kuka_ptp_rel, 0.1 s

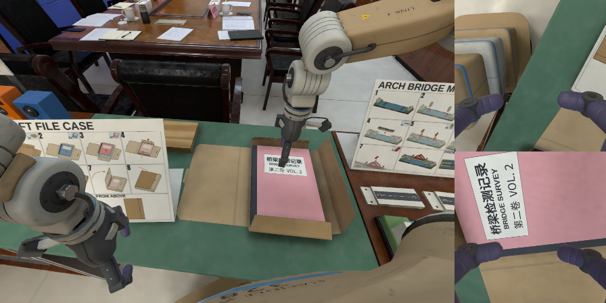R joints 121 44 -126 113 -68 13 15, 366 -322 135, 0 0 -100, -78 62 0, 52, tips 0 -35 133, 0 34 133. L joints 114 10 -100 129 -70 14 29, 259 104 159, -1 -2 -100, 100 -1 -1, 52, tips 0 34 133, 0 -34 133. Torso joints 495. Base. Head -23 49. Camera 94 -32 562, 61 -26 -75, -39 -92 0

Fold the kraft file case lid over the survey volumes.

R: PTP_REL {A1 0.01, A2 0.06, A3 -0.02, A4 0.01, A5 0.01, A6 -0.01, A7 -0.04}
R: GRIP(52.7)
L: PTP_REL {A1 0.01, A2 -0.07, A3 0.01, A4 -0.03, A5 -0.01, A6 0.02, A7 0.04}
L: GRIP(52.1)
SET_base({forward 0.0, left 0.0, turn_left 2.50})
